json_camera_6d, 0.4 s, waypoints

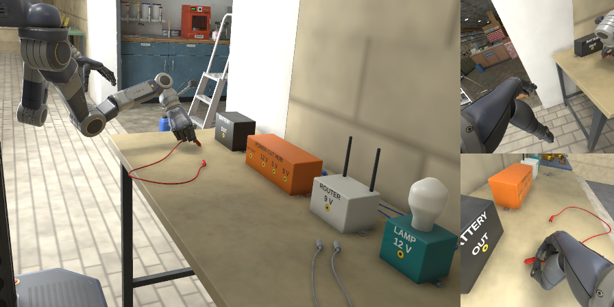R -130 -44 1589, 35 80 49, 28 41 -87, 0, tips 17 37 106, 19 55 108, 6 44 66, -10 42 59, -22 41 54. L -536 -278 1800, 28 95 12, -85 30 -42, 96, tips 15 12 123, 21 -106 124, 4 -106 125, -13 -107 122, -28 -104 102. Base. Camera 499, 7 -95 -32
{"right": {"position": [-0.130, -0.044, 1.589], "rotation": [0.894, -0.442, 0.078, 0.278, 0.409, -0.870], "gripper": 0.000, "thumb": [0.017, 0.037, 0.106], "index": [0.019, 0.055, 0.108], "middle": [0.006, 0.044, 0.066], "ring": [-0.010, 0.042, 0.059], "little": [-0.022, 0.041, 0.054]}, "left": {"position": [-0.536, -0.278, 1.800], "rotation": [0.438, -0.017, -0.899, -0.855, 0.300, -0.423], "gripper": 0.096, "thumb": [0.015, 0.012, 0.123], "index": [0.021, -0.106, 0.124], "middle": [0.004, -0.106, 0.125], "ring": [-0.013, -0.107, 0.122], "little": [-0.028, -0.104, 0.102]}, "base": [0.000, 0.000, 0.000]}

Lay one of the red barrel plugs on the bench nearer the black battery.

{"right": {"position": [-0.154, -0.018, 1.585], "rotation": [0.883, -0.455, 0.116, 0.286, 0.325, -0.902], "gripper": 0.000, "thumb": [0.018, 0.039, 0.104], "index": [0.019, 0.051, 0.106], "middle": [0.006, 0.044, 0.067], "ring": [-0.010, 0.042, 0.059], "little": [-0.021, 0.041, 0.054]}, "left": {"position": [-0.536, -0.278, 1.800], "rotation": [0.438, -0.016, -0.899, -0.855, 0.301, -0.423], "gripper": 0.096, "thumb": [0.015, 0.012, 0.123], "index": [0.021, -0.106, 0.124], "middle": [0.004, -0.106, 0.125], "ring": [-0.013, -0.107, 0.122], "little": [-0.028, -0.104, 0.102]}, "base": [0.000, 0.000, 0.000]}
